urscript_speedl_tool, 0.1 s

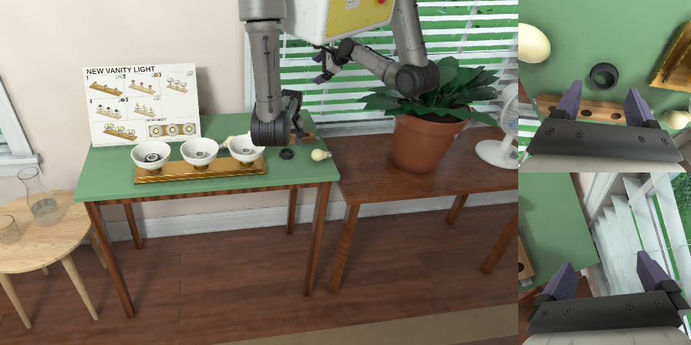R 249 644 1460, -60 67 44, 4 -53 85, 94. L 123 808 1182, -1 100 0, -99 -1 -15, 67. Base. Camera 874, 1 63 78, 100 -2 0

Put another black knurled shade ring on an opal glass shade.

speedl(in_tool([0.000, 0.000, 0.000, 0.00, 0.00, 0.00]), a=5) # right
rq_move(0) # right
speedl(in_tool([0.001, -0.002, 0.074, 0.00, 0.00, 0.00]), a=5) # left
rq_move(73) # left
set_base([0.000, 0.000, 0.00])
